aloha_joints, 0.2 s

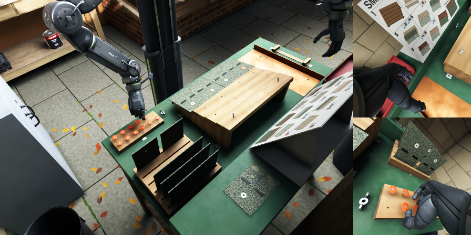R joints 35 77 -111 113 -20 -56 136, 262 -398 875, 0 0 -100, 87 -49 0, 16, tips 15 20 91, 14 59 92, 5 36 63, -8 34 56, -18 33 50. L joints 55 33 -46 56 62 -74 -8, 616 279 1037, -34 0 -94, -88 34 32, 60, tips 12 -3 105, 18 -75 105, 3 -76 105, -10 -76 102, -23 -76 91. Torso joints 926. Base. Camera 892 -677 1625, -53 38 -76, 65 75 -8
[0.953, 0.573, -0.798, 0.980, 1.087, -1.285, -0.134, 0.75, 0.012, -0.003, 0.105, 0.018, -0.075, 0.105, 0.003, -0.076, 0.105, -0.010, -0.076, 0.102, -0.023, -0.076, 0.091, 0.618, 1.346, -1.943, 1.972, -0.347, -0.979, 2.379, 0.19, 0.015, 0.020, 0.091, 0.014, 0.059, 0.092, 0.005, 0.036, 0.063, -0.008, 0.034, 0.056, -0.018, 0.033, 0.050, 0.926, 0.000, 0.000, 0.000]

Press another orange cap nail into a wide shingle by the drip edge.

[0.953, 0.573, -0.798, 0.980, 1.087, -1.285, -0.134, 0.74, 0.013, -0.004, 0.105, 0.018, -0.075, 0.105, 0.003, -0.076, 0.105, -0.010, -0.076, 0.102, -0.023, -0.078, 0.091, 0.616, 1.344, -1.943, 1.969, -0.348, -0.979, 2.380, 0.19, 0.014, 0.019, 0.091, 0.014, 0.059, 0.091, 0.005, 0.036, 0.063, -0.008, 0.034, 0.056, -0.018, 0.033, 0.051, 0.926, 0.000, 0.000, 0.000]
